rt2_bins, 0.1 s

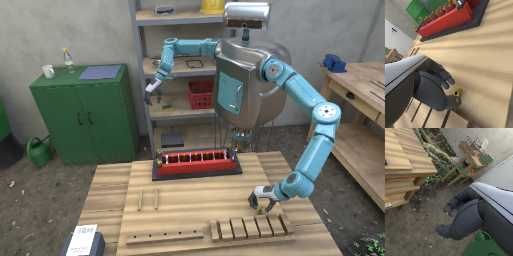R 465 -250 1057, 0 0 -100, 100 0 0, 30, tips 15 24 124, 21 69 125, 4 70 125. L 365 529 901, 0 0 -100, -47 88 0, 29, tips 15 -25 125, 22 -68 126, 4 -68 126. Base. Camera 911 941 1716, -42 -72 -56, -85 52 -3

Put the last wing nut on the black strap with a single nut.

0 128 128 128 128 128 128 175 128 128 128 128 128 128 128 128 128 128 128 124 129 128 127 208 128 127 128 128 130 128 128 129 128 128 128 128
